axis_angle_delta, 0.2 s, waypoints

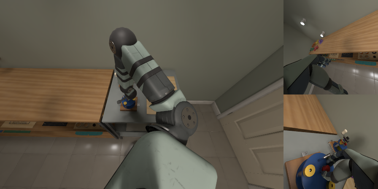R 425 -324 103, 0 1 -100, 84 -54 -1, 23, tips 12 22 104, 20 57 106, 6 57 105, -8 34 55. L 511 278 422, 0 0 -100, -100 0 0, 81, tips 13 10 103, 18 -89 104, 3 -89 105, -11 -90 102. Base. Head -54 55. Camera 97 -58 734, 33 -46 -82, -81 -59 0

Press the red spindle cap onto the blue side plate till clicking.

right position: 0.3 -0.2 1.0; gripper: 2.3; thumb: 0.0 0.0 0.0; index: 0.0 0.0 0.0; middle: 0.0 0.0 0.0; ring: 0.0 0.0 0.0
left position: 0.0 0.0 0.0
base: 0.0 0.0 0.0
